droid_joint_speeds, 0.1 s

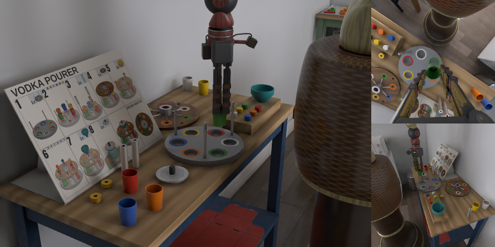R joints -11 9 46 113 -3 12 -14, 393 67 987, -1 -1 -100, -46 89 -1, 40. Torso joints 415. Camera 37 1176 1448, 35 -84 -41, -93 -38 -1

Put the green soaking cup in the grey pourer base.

[0.00, 0.41, 0.22, -0.30, 0.05, -0.33, -0.07, 0.72, 0.000]
